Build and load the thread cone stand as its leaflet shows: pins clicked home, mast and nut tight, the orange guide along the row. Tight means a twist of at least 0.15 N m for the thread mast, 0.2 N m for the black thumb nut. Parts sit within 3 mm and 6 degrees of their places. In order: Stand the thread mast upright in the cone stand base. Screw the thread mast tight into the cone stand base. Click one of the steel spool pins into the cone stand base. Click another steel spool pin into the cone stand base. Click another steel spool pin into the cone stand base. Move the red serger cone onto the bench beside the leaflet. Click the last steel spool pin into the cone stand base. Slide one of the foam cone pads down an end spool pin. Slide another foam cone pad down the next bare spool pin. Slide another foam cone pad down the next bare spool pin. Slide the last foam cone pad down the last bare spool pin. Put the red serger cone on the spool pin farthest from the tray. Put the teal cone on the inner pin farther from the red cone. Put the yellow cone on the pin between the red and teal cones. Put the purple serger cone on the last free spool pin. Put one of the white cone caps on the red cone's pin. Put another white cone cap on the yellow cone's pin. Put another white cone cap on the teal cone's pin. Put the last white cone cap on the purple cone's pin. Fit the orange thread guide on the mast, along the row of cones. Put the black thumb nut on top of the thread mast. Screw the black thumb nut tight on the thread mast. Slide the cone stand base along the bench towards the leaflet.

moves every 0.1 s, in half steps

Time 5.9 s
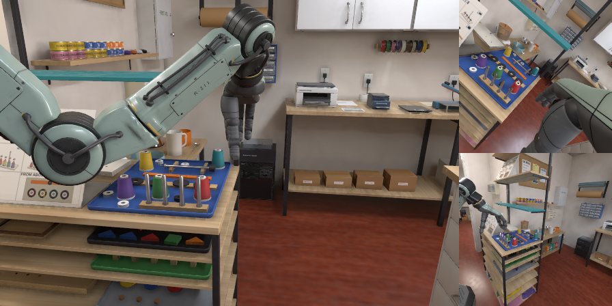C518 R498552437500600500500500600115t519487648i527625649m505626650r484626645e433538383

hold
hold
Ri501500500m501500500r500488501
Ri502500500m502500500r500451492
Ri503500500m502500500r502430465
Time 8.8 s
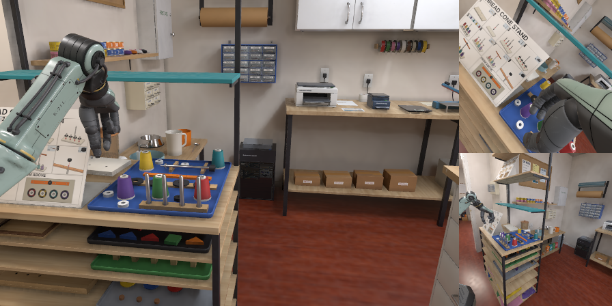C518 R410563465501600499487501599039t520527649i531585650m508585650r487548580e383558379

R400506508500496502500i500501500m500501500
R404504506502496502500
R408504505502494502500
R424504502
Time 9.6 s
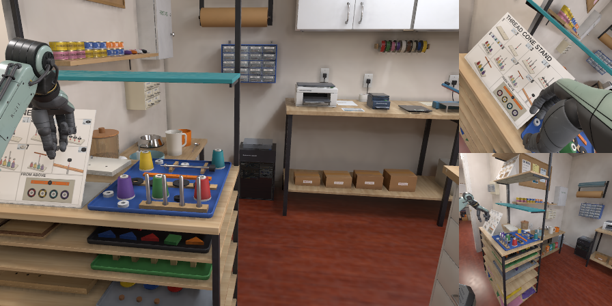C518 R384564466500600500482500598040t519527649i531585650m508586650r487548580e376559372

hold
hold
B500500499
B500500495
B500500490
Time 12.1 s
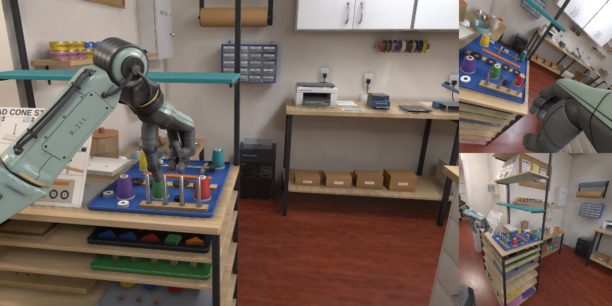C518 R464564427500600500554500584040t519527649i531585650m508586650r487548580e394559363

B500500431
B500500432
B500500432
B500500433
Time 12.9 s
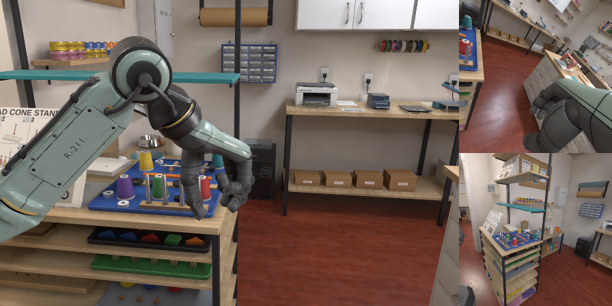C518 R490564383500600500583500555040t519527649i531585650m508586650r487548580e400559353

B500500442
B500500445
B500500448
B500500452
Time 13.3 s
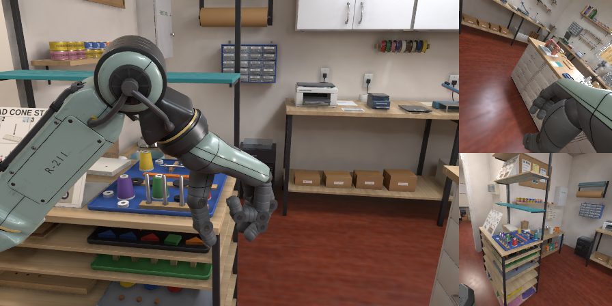C518 R495564362500600500592500540040t519527649i531585650m508586650r487548580e401559349

B500500455
B500500459
R500500502 B500500463
B500500467
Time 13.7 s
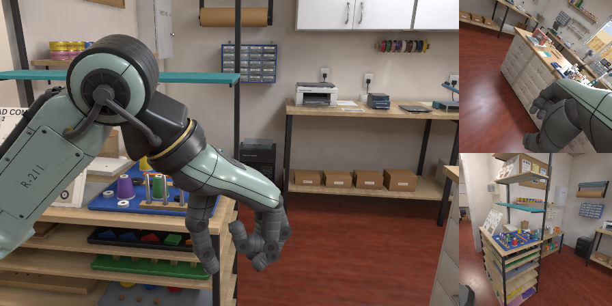C518 R496564347500600500596500528040t519527649i531585650m508586650r487548580e401559345

B500500471
B500500476
B500500480
B500500485
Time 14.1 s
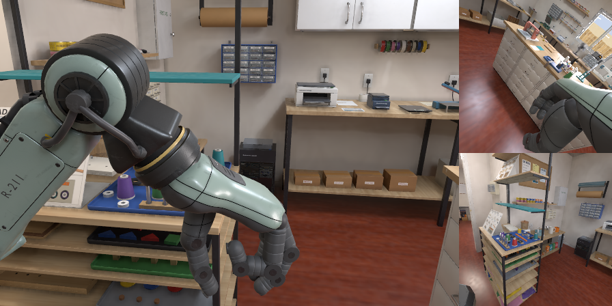C518 R496564337500600500598500520040t519527649i531585650m508586650r487548580e401559343

R500498502 B500500490
B500500494
B501500498
B506500500
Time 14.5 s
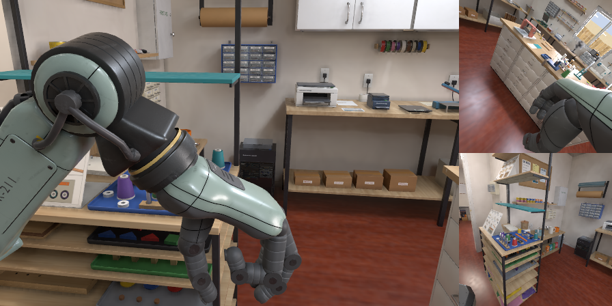C518 R496564335500600500598500518040t519527649i531585650m508586650r487548580e401559342

R500502500 B513500501
B521500501
B528500500
B534500500
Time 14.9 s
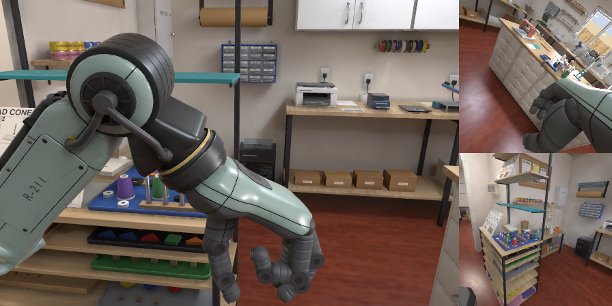C518 R504564335500600500598500518040t519527649i531585650m508586650r487548580e410559342

B540500500
B546500500
B551500500
B554500500
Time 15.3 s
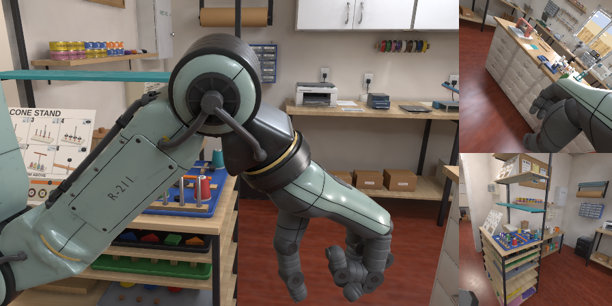C518 R521564335500600500598500518040t519527649i531585650m508586650r487548580e430559343

B557500500
B560500500
B562500500
B562500500
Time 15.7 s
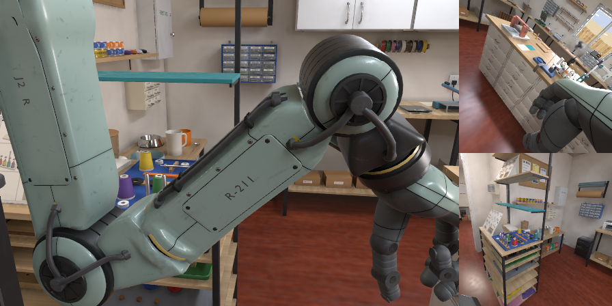C518 R551564335500600500598500518040t519527649i531585650m508586650r487548580e457559343

B561500500
B560500499
R498498500 B559500499
B556500500
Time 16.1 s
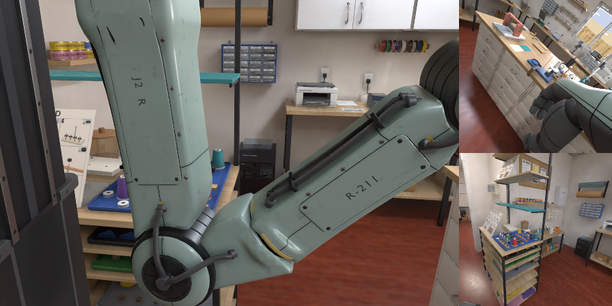C518 R578564335500600500598500518040t519527649i531585650m508586650r487548580e484559343

B552500500
B547500500
B541500500
B536500500
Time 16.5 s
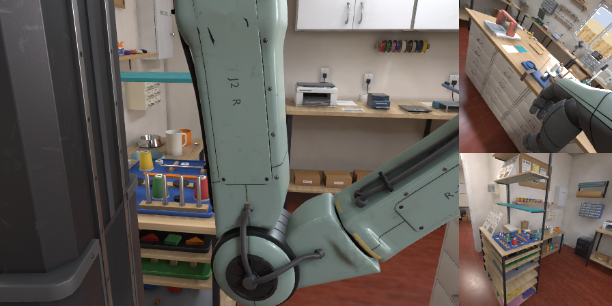C518 R600564336500600500598500518040t519527649i531585650m508586650r487548580e505559343

B530500500
B523500500
B516500500
B509500500
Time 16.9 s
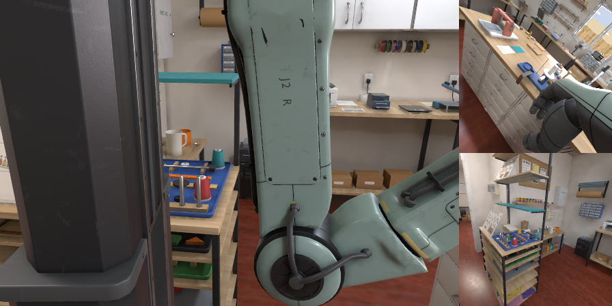C518 R611565336500600500598500518040t519527649i531585650m508586650r487548580e516559343

B504500501
B503500504
B506500509
B511500515
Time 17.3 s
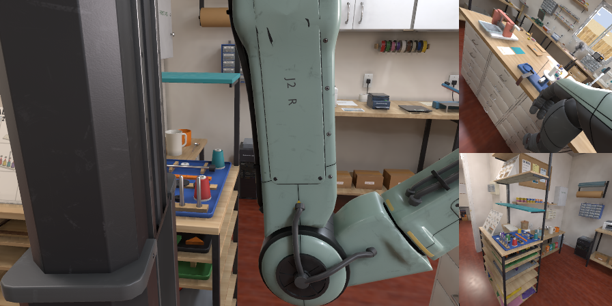C518 R612564337500600500598500519040t519527649i531585650m508586650r487548580e518559344

B516500520
R504502502 B519500525
B523501530
B526501535
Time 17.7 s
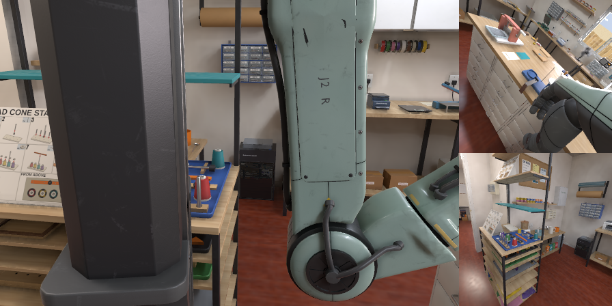C518 R620564345500600500597500525040t519527649i531585650m508586650r487548580e527559346

R500500502 B530501538
B533501542
B536502547
B539502551
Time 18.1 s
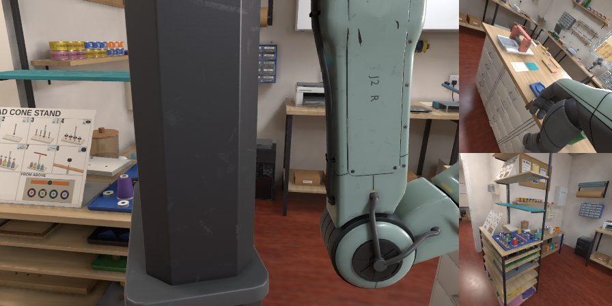C518 R634564366500600500592500539040t519527649i531585650m508586650r487548580e540559352

B542502553
R500500502 B544502556
B546503559
B548503562
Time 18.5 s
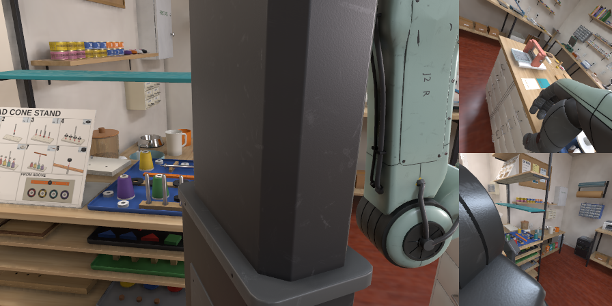C518 R647564389500600500585500553040t519527649i531585650m508586650r487548580e558559363

B550503563
B551503565
B552503567
B553503568
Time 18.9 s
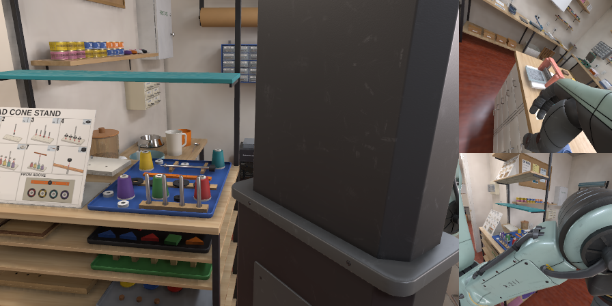C518 R658564427500600500571500571040t519527649i531585650m508586650r487548580e576559379

B553504568
B553504568
B553504566
B553504566
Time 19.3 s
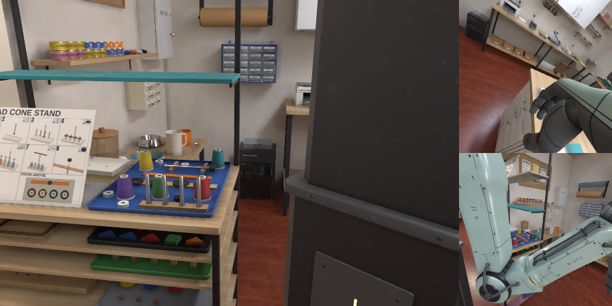C518 R660564464500600500554500584040t519527649i531585650m508586650r487548580e590559400

B552503565
B550503563
B549503563
B548503561
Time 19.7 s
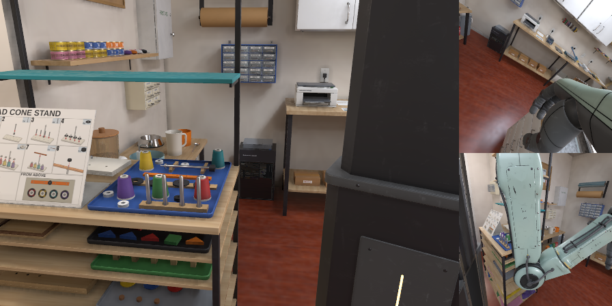C518 R656564495500600500538500593040t519527649i531585650m508586650r487548580e600559422

B545503558
B542503555
B541503551
B538503547
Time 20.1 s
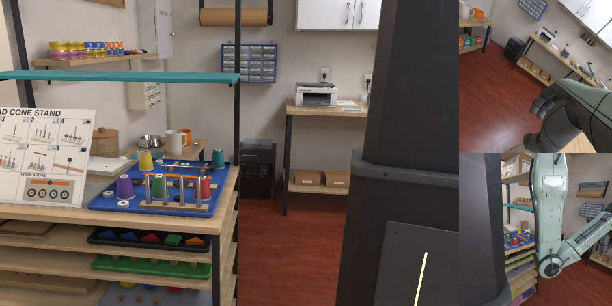C518 R645564528500600500518500598040t519527649i531585650m508586650r487548580e604559442

B535502544
B532502539
B529502535
B525502530
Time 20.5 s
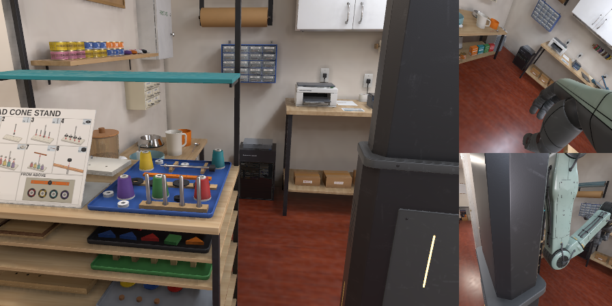C518 R634564548500600500505500600040t519527649i531585650m508586650r487548580e605559458

B521501524
B517501520
R502498498 B513501516
B510501512
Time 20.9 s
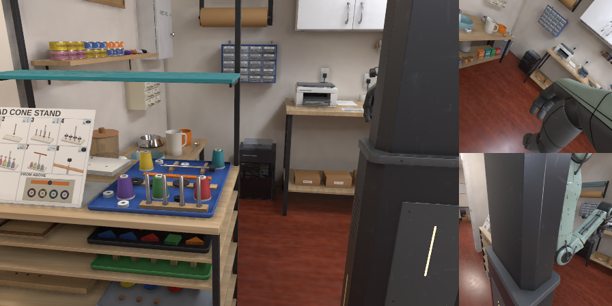C518 R628564558500600500498500600040t519527649i531585650m508586650r487548580e605559466

R502500498 B506501508
B503501504
B508501502
B521501502
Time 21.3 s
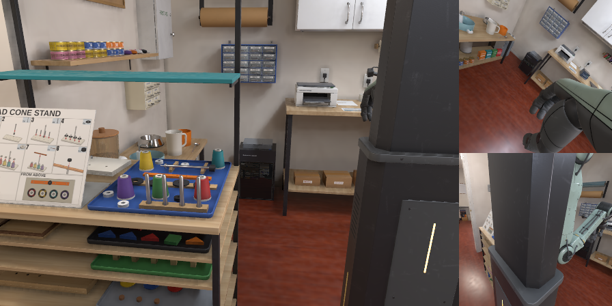C518 R626564561500600500497500600040t519527649i531585650m508586650r487548580e605559469

B534501497
B543500492
B548500491
B549500492
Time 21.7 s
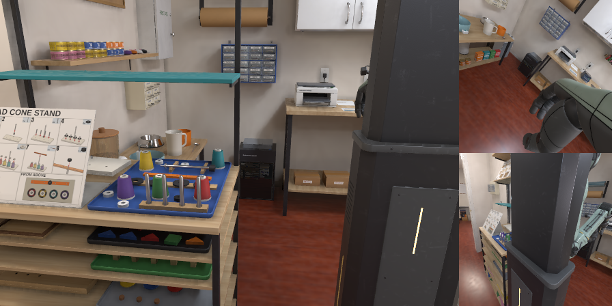C518 R628565580500600500496500600040t519527649i531585650m508586650r487548580e607559487

B546499492
B538499492
B527499495
B513499496
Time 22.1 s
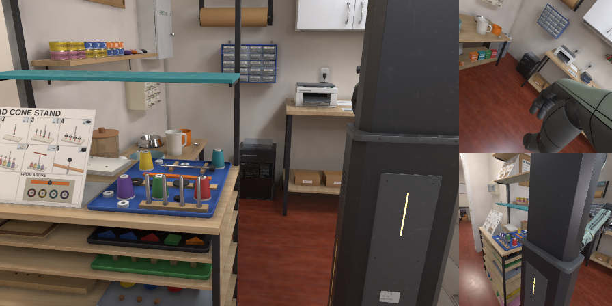C518 R631565596500600500497500600040t519527649i531585650m508586650r487548580e609559504

hold
hold
hold
hold
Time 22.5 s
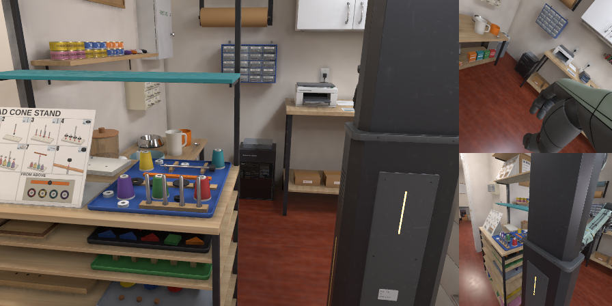C518 R632564596500600500498500600040t519527649i531585650m508586650r487548580e610559504

hold
hold
hold
B500500500
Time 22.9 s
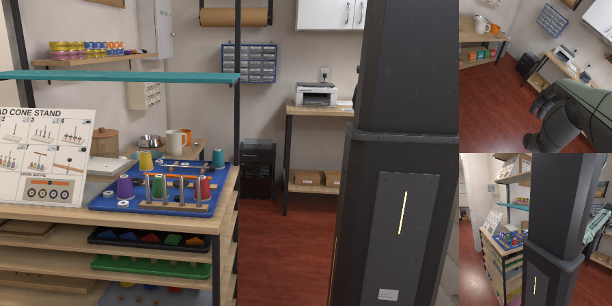C518 R632564597500600500497500600040t519527649i531585650m508586650r487548580e609559504

B502500500
B507500500
B513500500
B520500499
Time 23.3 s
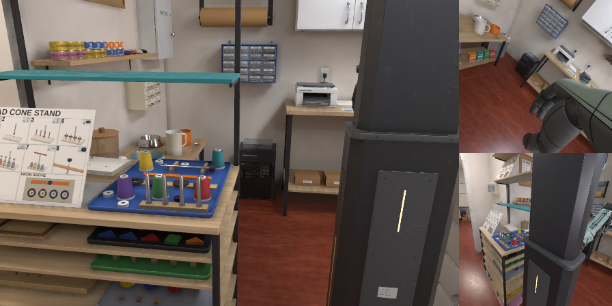C518 R632564599500600500497500600040t519527649i531585650m508586650r487548580e610559507

B526500499
B531500499
B537500499
B542500499
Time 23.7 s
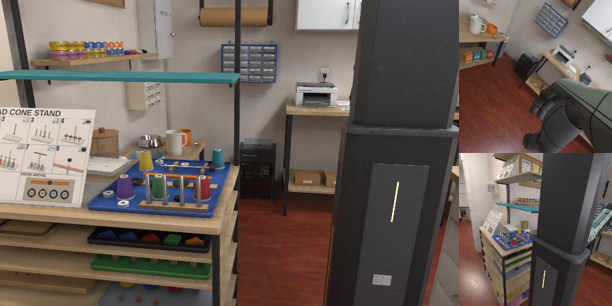C518 R634564613500600500497500600040t519527649i531585650m508586650r487548580e612559521

B546500500
B550500500
B554500500
B557500500
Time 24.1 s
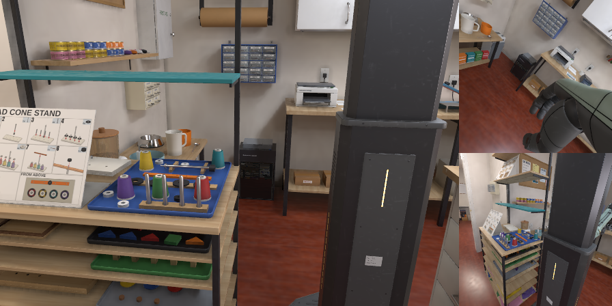C518 R637564635500600500497500600040t519527649i531585650m508586650r487548580e615559543

B560500500
B562500500
B563500500
B563500500
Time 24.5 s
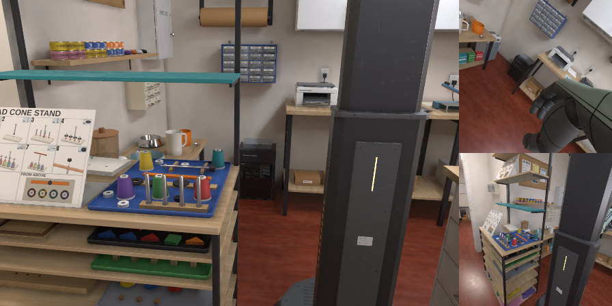C518 R641564662500600500497500600040t519527649i531585650m508586650r487548580e619559570

B563500500
B563500501
B561500501
B559500500
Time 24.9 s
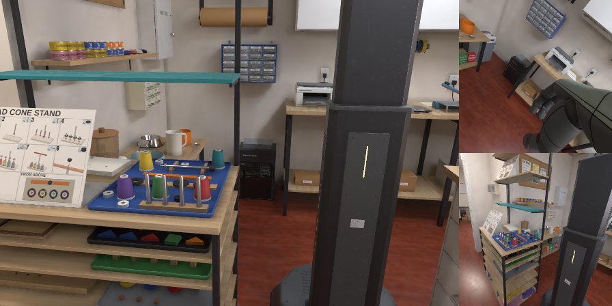C518 R645564690500600500497500600040t519527649i531585650m508586650r487548580e623559598

B556500500
B553500500
B549500500
B545500500
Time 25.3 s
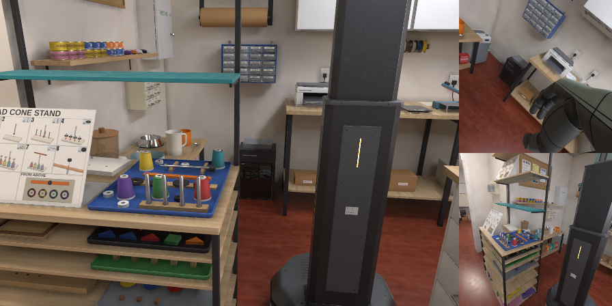C518 R649564714500600500497500600040t519527649i531585650m508586650r487548580e627559622

B541500500
B536500500
B530500500
B524500500
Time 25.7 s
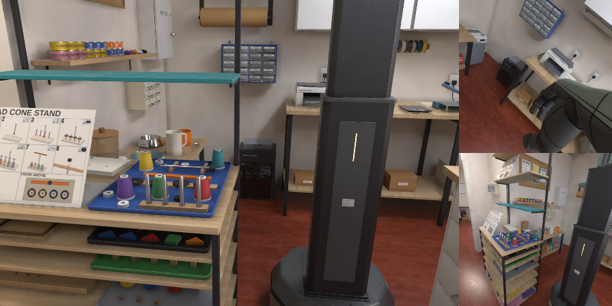C518 R651565730500600500497500600040t519527649i531585650m508586650r487548580e629559638

B518500500
B512500501
hold
B502500502
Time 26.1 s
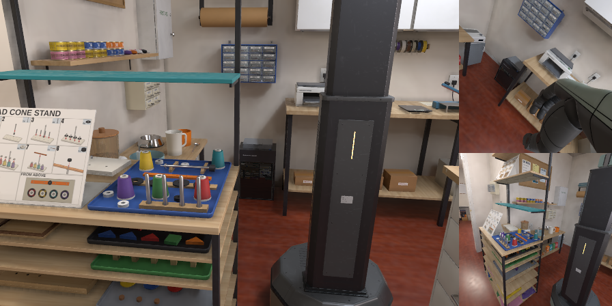C518 R652565736500600500497500600040t519527649i531585650m508586650r487548580e630559643

B502500504
B503500507
B504500511
B506500515
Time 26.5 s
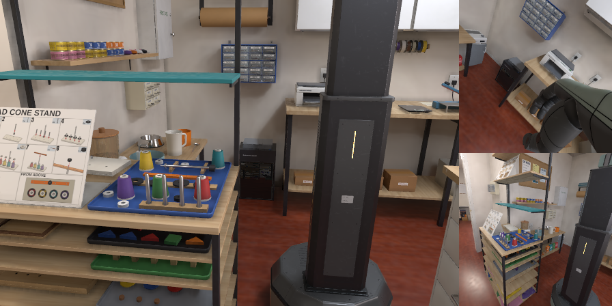C518 R649564737500600500495500600040t519527649i531585650m508586650r487548580e629559645

B507500518
B508500520
B510500523
B512500527
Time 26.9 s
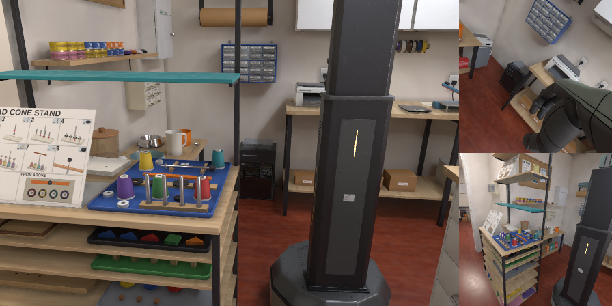C518 R642564742500600500489500599040t519527649i531585650m508586650r487548580e628559649

B513500530
R498500502 B514500533
R498500500 B515501536
B517501539
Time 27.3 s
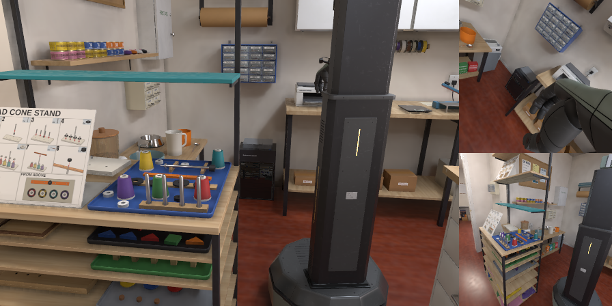C518 R630564750500600500479500598040t519527649i531585650m508586650r487548580e625559655

B518501540
B519501543
B520501546
B521501549
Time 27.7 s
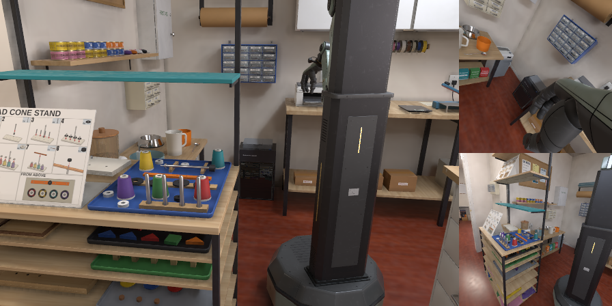C518 R612564758500600500466500594040t519527649i531585650m508586650r487548580e621559664

B522501551
R498500500 B523501553
B524501556
B525501558
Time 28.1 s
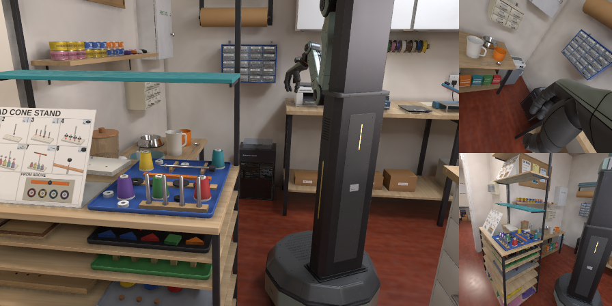C518 R592564764500600500452500588040t519527649i531585650m508586650r487548580e613559673

B526502559
B527502562
B527502562
B527502563
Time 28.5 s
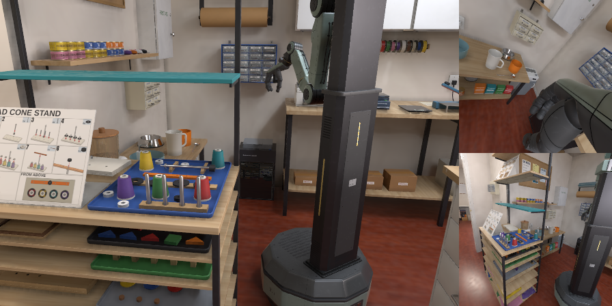C518 R562564767500600500435500576040t519527649i531585650m508586650r487548580e603559682

B528502564
B529502565
B529502567
B530502568
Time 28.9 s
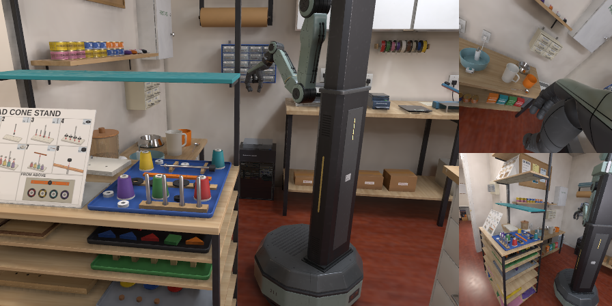C518 R533564764500600500420500561040t519527649i531585650m508586650r487548580e591559689

B530502569
B530502570
B530502570
B530502570
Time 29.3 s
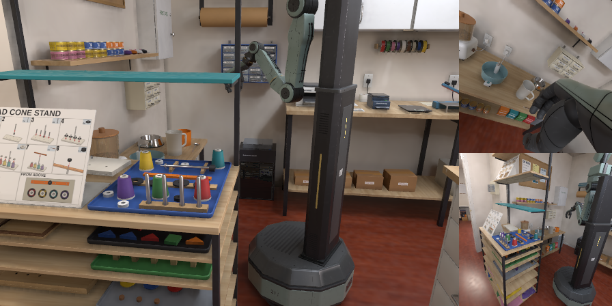C518 R507564756500600500410500544040t519527649i531585650m508586650r487548580e576559694

B530503570
B531503570
B531502568
B530502568
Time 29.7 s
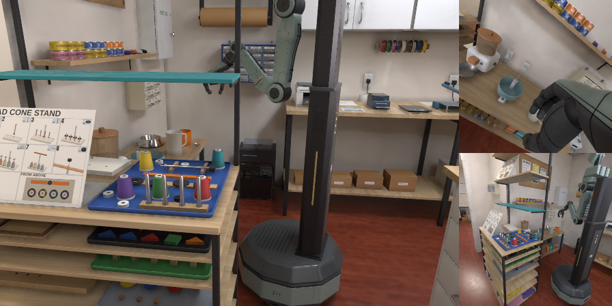C518 R476564738500600500402500521040t519527649i531585650m508586650r487548580e561559695

B529503569
B529503568
B529503565
B529502564
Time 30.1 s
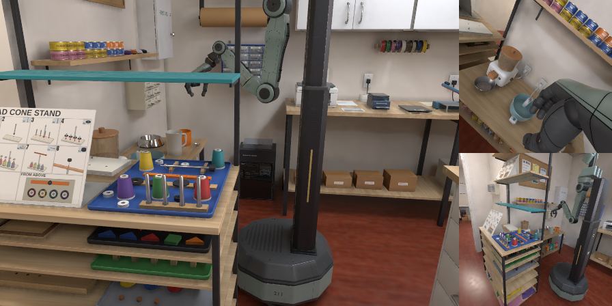C518 R454564716500600500400500499040t519527649i531585650m508586650r487548580e546559693

B528502563
B527502564
B527502563
B526502560
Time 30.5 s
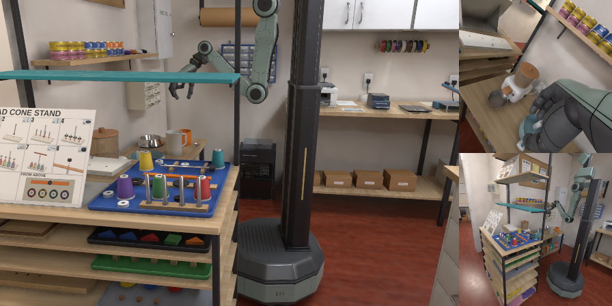C518 R438564693500600500402500479040t519527649i531585650m508586650r487548580e532559688

B525502557
B525502556
B524502553
B523502551
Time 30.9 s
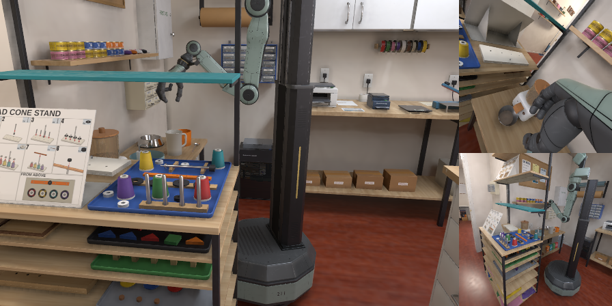C518 R427564669500600500408500461040t519527649i531585650m508586650r487548580e521559682

B522502549
B520502546
B519502543
B518502541
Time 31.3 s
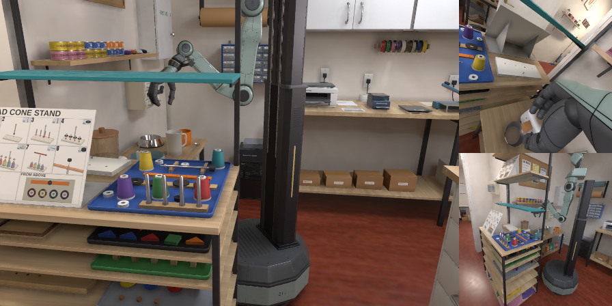C518 R422564647500600500415500448040t519527649i531585650m508586650r487548580e513559675

B518502538
B516502535
B515501531
B514501529
